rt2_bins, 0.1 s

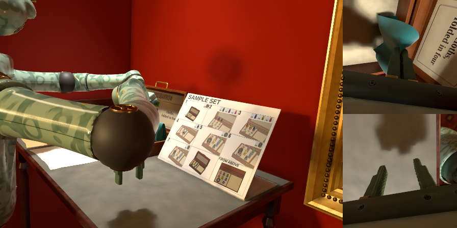R 394 -263 898, 0 0 -100, -100 -9 0, 50. L 732 180 924, 50 4 -86, 86 8 50, 3. Base. Camera 86 -869 1200, 57 80 -19, 82 -57 5

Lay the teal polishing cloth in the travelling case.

0 128 128 128 128 128 128 138 122 128 127 128 128 128 243 128 128 128
